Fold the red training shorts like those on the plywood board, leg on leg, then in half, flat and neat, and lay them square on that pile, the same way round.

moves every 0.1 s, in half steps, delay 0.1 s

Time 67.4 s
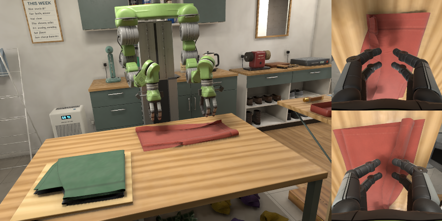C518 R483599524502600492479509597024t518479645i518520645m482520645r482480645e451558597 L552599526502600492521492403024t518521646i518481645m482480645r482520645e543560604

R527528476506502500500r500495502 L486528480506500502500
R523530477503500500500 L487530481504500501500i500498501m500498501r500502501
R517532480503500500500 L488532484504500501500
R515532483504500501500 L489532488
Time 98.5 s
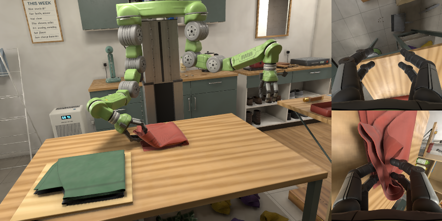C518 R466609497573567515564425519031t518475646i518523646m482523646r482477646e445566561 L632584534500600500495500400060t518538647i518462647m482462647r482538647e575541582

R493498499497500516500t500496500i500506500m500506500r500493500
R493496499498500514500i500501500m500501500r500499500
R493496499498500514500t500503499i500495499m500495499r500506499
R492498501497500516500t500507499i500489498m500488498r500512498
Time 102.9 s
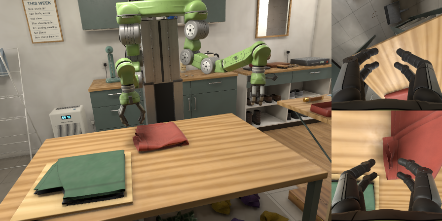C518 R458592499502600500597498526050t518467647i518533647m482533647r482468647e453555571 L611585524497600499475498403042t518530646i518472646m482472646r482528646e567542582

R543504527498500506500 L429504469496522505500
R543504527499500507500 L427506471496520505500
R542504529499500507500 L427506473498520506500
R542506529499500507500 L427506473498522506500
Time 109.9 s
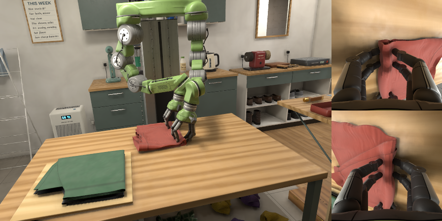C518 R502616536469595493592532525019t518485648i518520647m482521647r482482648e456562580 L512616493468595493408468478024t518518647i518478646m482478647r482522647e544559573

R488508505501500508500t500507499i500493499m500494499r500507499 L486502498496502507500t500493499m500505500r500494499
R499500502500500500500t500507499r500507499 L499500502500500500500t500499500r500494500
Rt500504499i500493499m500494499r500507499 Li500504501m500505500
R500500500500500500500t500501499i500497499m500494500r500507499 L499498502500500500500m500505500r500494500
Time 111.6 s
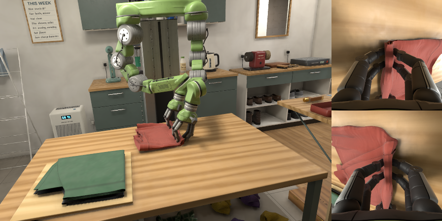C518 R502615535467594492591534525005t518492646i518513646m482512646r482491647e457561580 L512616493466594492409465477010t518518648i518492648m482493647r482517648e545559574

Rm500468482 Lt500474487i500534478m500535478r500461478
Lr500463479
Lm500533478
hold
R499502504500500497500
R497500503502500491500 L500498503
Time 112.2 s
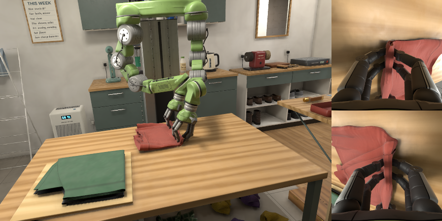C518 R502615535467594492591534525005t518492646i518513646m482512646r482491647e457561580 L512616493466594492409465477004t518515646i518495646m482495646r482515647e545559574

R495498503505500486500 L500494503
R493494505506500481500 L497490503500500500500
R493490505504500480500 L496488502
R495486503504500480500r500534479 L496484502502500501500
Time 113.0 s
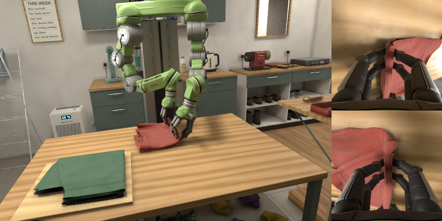C518 R500610535490599498596510526004t518492646i518513646m482512646r482492646e449563586 L511611493466594493409465477004t518515646i518495646m482495646r482515647e545558573

R489466501501500493500 L487464499501500493500
R487464499502500491500 L487462499500500494500
R487464499501500493500 L486462498500500494500
R486466498501500496500 L487464497502500494500
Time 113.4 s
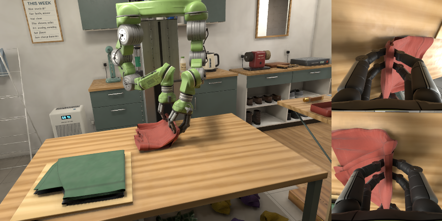C518 R497603535496600499596504526004t518492646i518513646m482512646r482492646e447561588 L508603492471595493407470477004t518515646i518495646m482495646r482515647e543555571

R486466498 L487464497502500494500
R486466498501500498500 L484464497502498494500
R484466497 L484464497501498493500
R481464497 L483464495501500493500
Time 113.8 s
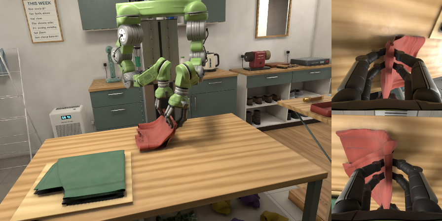C518 R494596534498600499597502526004t518492646i518513646m482512646r482492646e447557589 L505596491475597495406475476004t518515646i518495646m482495646r482515647e540552568

R481464497501500498500 L483464495502500494500
R480466496 L483464495502498494500
R480466493m500468481 L481464494501500493500
R480464493498500499500 L480462493501500493500
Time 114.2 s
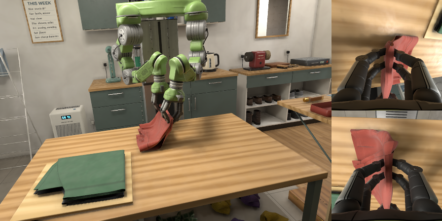C518 R490588532499600500597501526004t518492646i518513646m482512646r482492646e447552590 L501589490480598496405480475004t518515646i518495646m482495646r482515647e537547564

R481466494500500497500 L481464494502500494500
R487478497 L489476498
hold
R500498503 L500498503
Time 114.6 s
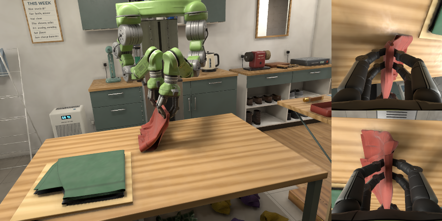C518 R486583531501600500597499526004t518492646i518513646m482512646r482492646e447547591 L498583489483599497405483475004t518515646i518495646m482495646r482515647e534542561

hold
hold
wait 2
R503500503 L503500503
hold
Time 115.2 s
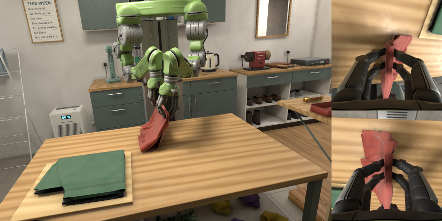C518 R486583531500600500597500526004t518492646i518513646m482512646r482492646e447547591 L498583489483599497405483475004t518515646i518495646m482495646r482515647e534542561

hold
hold
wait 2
R500496503 L502494501
R500484503e499484502 L502484501e500484500
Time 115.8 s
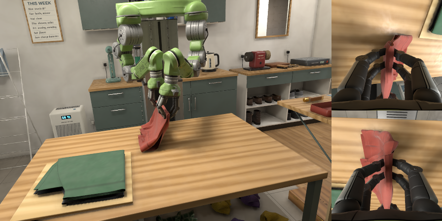C518 R487583531500600500597500526004t518492646i518513646m482512646r482492646e447547591 L498583489483599497405483475004t518515646i518495646m482495646r482515647e534542561

R500470503e500468500 L502468501e500468500
R500456503e500456500 L500454503e500456500
R502446504e501448498 L500446503e498452499
R502444504e501446498 L500444503e498450499
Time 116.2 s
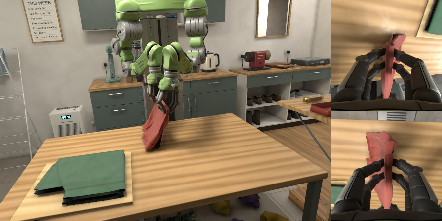C518 R486576531500600500597500526004t518492646i518513646m482512646r482492646e447541591 L498576489483599497405483475004t518515646i518495646m482495646r482515647e534536561

R500448503e501450498 L502446501e500450500
R502452501e501454498 L502452501e500454500
R502454501e501456498 L502454501e500456500
R500458503e500458500 L502458501e500458500
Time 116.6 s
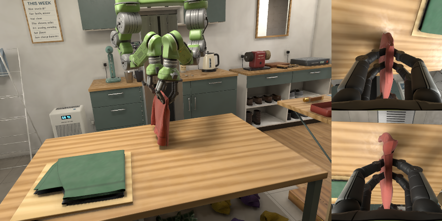C518 R487565531500600500597500526004t518492646i518513646m482512646r482492646e447530591 L498565489483599497405483475004t518515646i518495646m482495646r482515647e534526560

R500462503e500462500 L500460503e500460500
R502474504e500472500 L502472504e500466503
hold
R500496503
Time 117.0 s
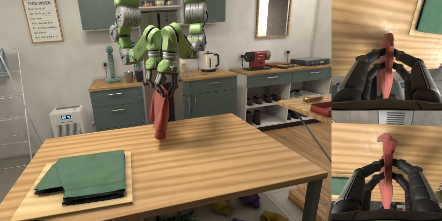C518 R487558531500600500597500526004t518492646i518513646m482512646r482492646e447522591 L498558489483599497405483475004t518515646i518495646m482495646r482515647e534517561

Re502498501 Le500500500
hold
hold
R497492497500494500500 L501490498498494499500
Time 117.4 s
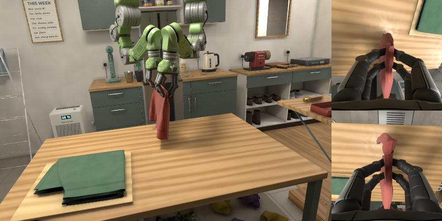C518 R486558531500600500597500526004t518492646i518513646m482512646r482492646e447522591 L498558489483599497405483475004t518515646i518495646m482495646r482515647e534517561

R492486491499490502500 L502482494498488496500
R489484485499488502500 L505480491498486496500
R489484482500488500500 L508484488500486497500
R489484482500486500500 L509484487501486498500
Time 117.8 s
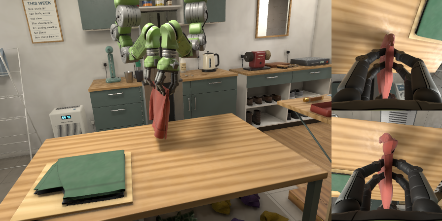C518 R485556528500600500594500533004t518492646i518513646m482512646r482492646e447520591 L499555487486599495407485467004t518515646i518495646m482495646r482515647e533516560

R490486481499486502500e510494485 L509486487501486498500e498490490
R490488478499486502500e512498481 L512486486500486497500e501492487
R491488476499484502500e510496482 L513486485498484499500
R491486474497482503500 L513488485500482500500
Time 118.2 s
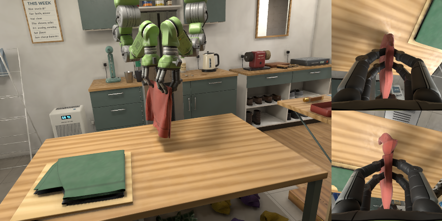C518 R482553523499600499590501543004t518492646i518513646m482512646r482492646e450518588 L501553483488599494410486458004t518515646i518495646m482495646r482515647e533514557

R491490471497482503500 L515488483500482500500
R491490468497480503500 L516490482499480502500
R492490464496480505500 L517490480497478503500
R492490458495478506500 L518490479497478503500
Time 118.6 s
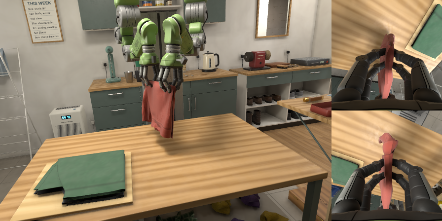C518 R480551516497600498583503555004t518492646i518513646m482512646r482492646e452517583 L504551479488599492418485445004t518515646i518495646m482495646r482514647e534513555

R493490457495476506500 L520490477497476503500
R491490455495476506500 L521490476497476503500
R491490452495474506500 L520492477497476503500
R494490449493474508500 L521488476495474503500
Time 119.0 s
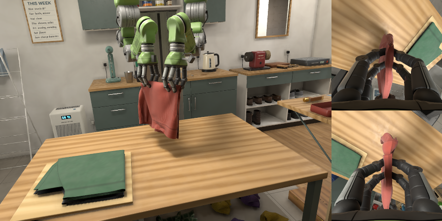C518 R478550505494600494572509568004t518492646i518513646m482512646r482492646e455517576 L508550473488599488429483432004t518515646i518495646m482495646r482514647e535513552

R495492448492474506500 L521492476495474503500
R495492448490474505500 L520492475495474503500
R497492446490474505500 L518492476496474505500
R498492445492476506500 L518492476495476503500
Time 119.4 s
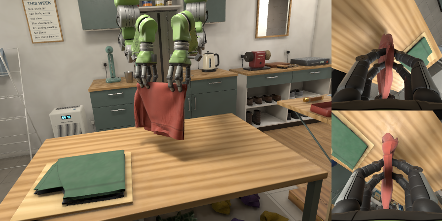C518 R477548493491599488557515580004t518492646i518512646m482512646r482492646e458517569 L512548467488598483444479420004t517515646i518495646m482495646r482514647e536513550

R498492445489476506500 L518492476495476503500
R501494445489476504500 L517492475495476503500
R502494443489476504500 L517490475492476503500
R502494440489476504500 L518492473492476503500
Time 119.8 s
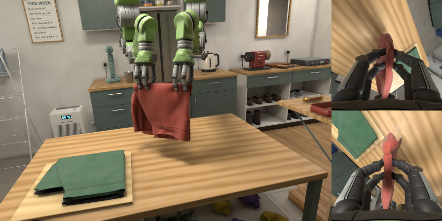C518 R477547480491598480542522588004t518492646i518512645m482512646r482492646e460518561 L516547461489597477459475412004t517515646i518495646m482495646r482514647e537513547

R503492439488476505500 L518494471492476503500
R504492435488476505500 L516492469490476502500
R506494433486476504500 L516494469489476504500
R507494434485476502500 L515494468489476504500
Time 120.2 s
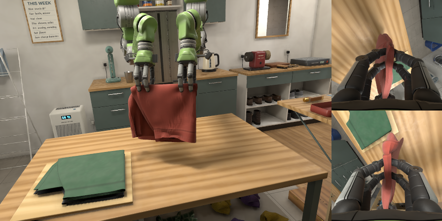C518 R477546465492595471525530592004t518492646i518512645m482512646r482492646e462518552 L520546454492595469476468408004t517515646i518495646m482495646r482514647e538514545

R509494436486476501500 L514494469489478504500
R507494437486478501500 L512492471489478501500
R507494440486480501500 L511494472489478501500
R508494446489480501500 L511494472489482501500
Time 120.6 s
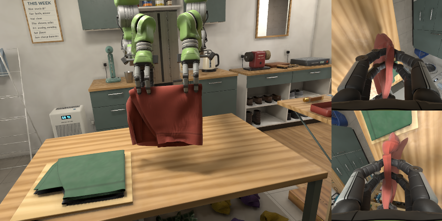C518 R479546451496592462509538592004t518492646i518512645m482512646r482492646e463519544 L523545446497592461491461408004t517515646i518495646m482495646r482514647e538514543

R508494448489482501500 L510496474489484501500
R507496453487484499500 L508496475490484499500
R507498456487486499500 L506496478492486501500
R507496458490488499500 L504494480492486501500
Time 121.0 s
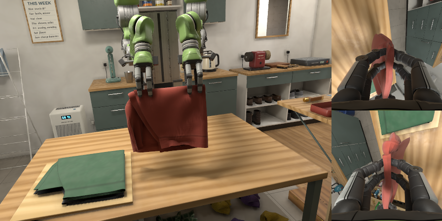C518 R481545438502589455497546589004t518492646i518512645m482512646r482492647e463518537 L524545439502589454503454411004t517515646i518495646m482495646r482514647e537513540

R506494463490488499500 L506496481492488501500
R506496466490488499500 L506494481492488501500
R508496467493488499500 L506498484493488499500
R506496468493490499500 L505496483493490499500
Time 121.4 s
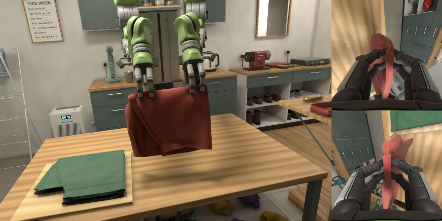C518 R482545430506587451490550586004t518492646i518512645m482512646r482492647e463517533 L525545435506587451510450414004t517515646i518495646m482495646r482514647e536512539

R505498473493492499500 L505498486493492499500
R503498487 L504496493
hold
R502496504
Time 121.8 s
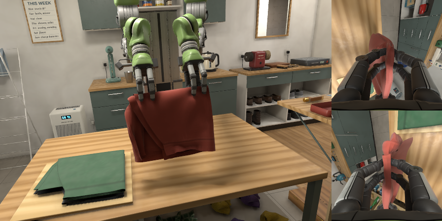C518 R483545425509585448487552584004t518492646i518512645m482512646r482492647e463516529 L526545431509585448514447416004t517515646i518495646m482495646r482514647e535511538

hold
L502496504
hold
hold
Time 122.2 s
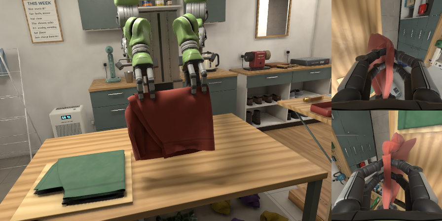C518 R483545425509585448487552584004t518492646i518512645m482512646r482492647e463516530 L526544432509585448513447416004t517515646i518495646m482495646r482514647e536511538

hold
R502498504497498500500 L502496504
hold
L503496505
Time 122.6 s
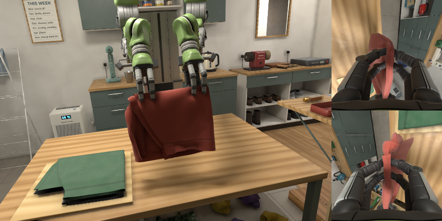C518 R483545425509585448487553584004t518492646i518512645m482512646r482492647e463516530 L526544431509585448513447416004t517515646i518495646m482495646r482514647e536511538

hold
R500496503
hold
hold
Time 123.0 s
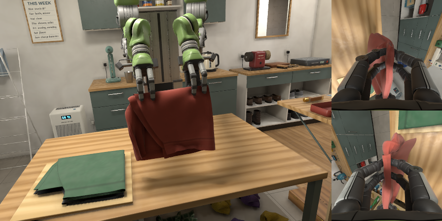C518 R483545425509585447487553584004t518492646i518512645m482512646r482492647e463516530 L526544432509585448513447416004t517515646i518495646m482495646r482514647e536511538

hold
hold
hold
hold
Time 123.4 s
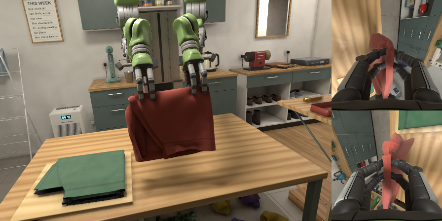C518 R483545425509585447487553584004t518492646i518512645m482512646r482492647e463516530 L526544432509585448513447416004t517515646i518495646m482495646r482514647e536511538

hold
hold
hold
hold
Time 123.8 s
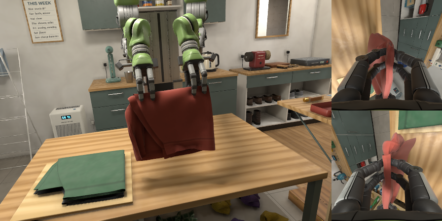C518 R483545425509585447487553584004t518492646i518512645m482512646r482492647e463516530 L526544432509585448513447416004t517515646i518495646m482495646r482514647e536511538

hold
hold
hold
hold
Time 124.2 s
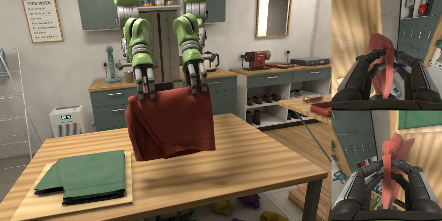C518 R483545425509585447487553584004t518492646i518512645m482512646r482492647e463516530 L526544432509585448513447416004t517515646i518495646m482495646r482514647e536511538

hold
hold
hold
hold
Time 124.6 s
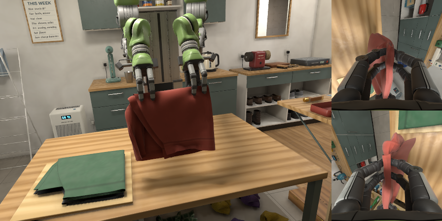C518 R483545425509585447487553584004t518492646i518512645m482512646r482492647e463516530 L526544432509585448513447416004t517515646i518495646m482495646r482514647e536511538

hold
hold
hold
hold
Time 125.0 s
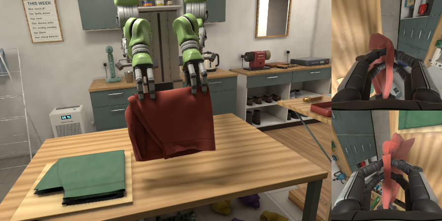C518 R483545425509585447487553584004t518492646i518512645m482512646r482492647e463516530 L526544432509585448513447416004t517515646i518495646m482495646r482514647e536511538

hold
hold
hold
hold
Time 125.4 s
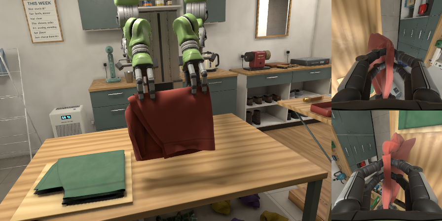C518 R483545425509585447487553584004t518492646i518512645m482512646r482492647e463516530 L526544432509585448513447416004t517515646i518495646m482495646r482514647e536511538

hold
hold
hold
hold
hold
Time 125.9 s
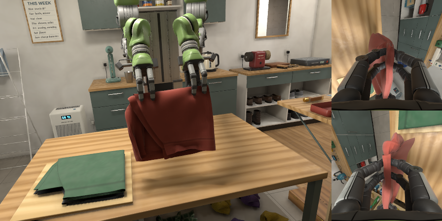C518 R483545425509585447487553584004t518492646i518512645m482512646r482492647e463516530 L526544432509585448513447416004t517515646i518495646m482495646r482514647e536511538

hold
hold
hold
hold
B500499500
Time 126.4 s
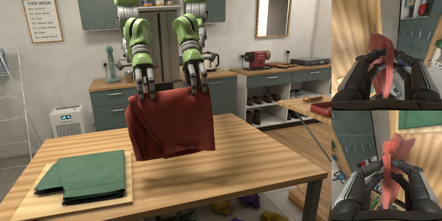C518 R483545425509585447487553584004t518492646i518512645m482512646r482492647e463516530 L526544432509585448513447416004t517515646i518495646m482495646r482514647e536511538

B501497500
B501496500
B501495500
B501494500
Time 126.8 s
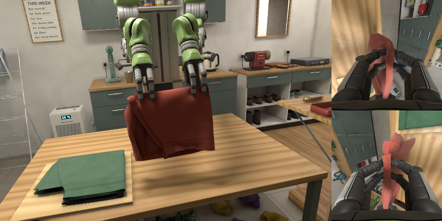C518 R482545424509585447487553584004t518492646i518512645m482512646r482492647e462516529 L525544431509585448514447416004t517515646i518495646m482495646r482514647e534511537

B502493500
B502492500
B502491500
B502491500
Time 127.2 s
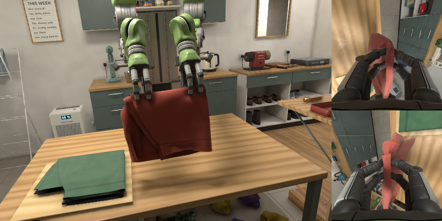C518 R479545423509585447487553584004t518492646i518512645m482512646r482492647e459516528 L522544430509585448514447416004t517515646i518495646m482495646r482514647e531511536

B502490500
B502490500
B502490500
B502490500
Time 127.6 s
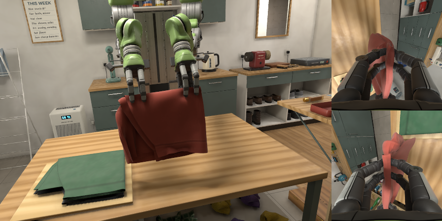C518 R476545421509585447487553584004t518492646i518512645m482512645r482492647e456516526 L519544428509585448514447416004t517515646i518495646m482495646r482514647e528511534

B502489501
B503490501
B503491500
B502491499
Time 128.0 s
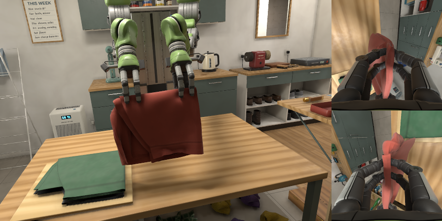C518 R472545419509585447486553584004t518492646i518512645m482512645r482492647e452516525 L515544426509585448514447416004t517515646i518495646m482495646r482514647e524511533

B501492500
B501493500
B502494500
Rm500469482 B501495500
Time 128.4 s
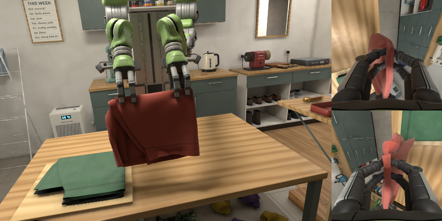C518 R468545418509585448487553584004t518492646i518512645m482512645r482492647e448516523 L511544425509585448514447416004t517515646i518495646m482495646r482514647e521511531

B501496500
L503498503 B501497500
hold
hold
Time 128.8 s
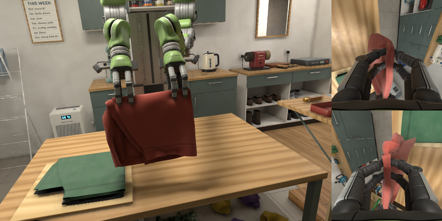C518 R466545417509585447487553584004t518492646i518512645m482512645r482492647e447516522 L510544424509585448514447416004t517515646i518495646m482495646r482514647e519511530

hold
hold
hold
hold
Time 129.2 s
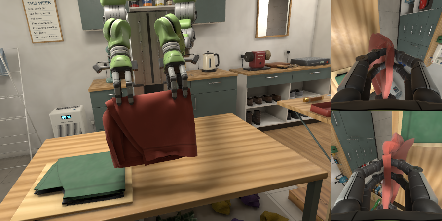C518 R467545417509585447486553584004t518492646i518512645m482512645r482492647e447516522 L510544424509585448514447416004t517515646i518495646m482495646r482514647e519511530

hold
hold
hold
hold
